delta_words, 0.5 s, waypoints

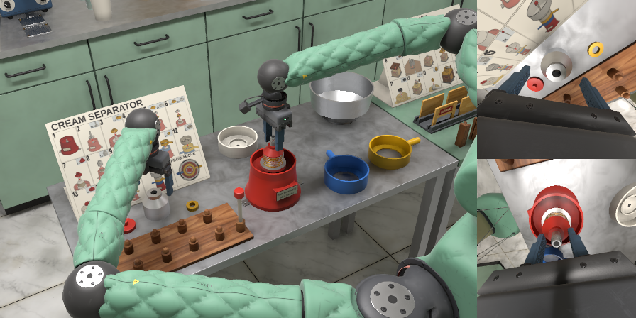R 71 856 1213, 0 100 0, -52 0 86, 44. L -274 947 1138, 0 100 0, 92 0 -39, 98. Base. Camera 1046, -2 60 80, 100 3 0

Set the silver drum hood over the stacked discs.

R right 53 up 42 away 3 cw 10 close 12 L down 57 near 1 tipaway 0 B500500500
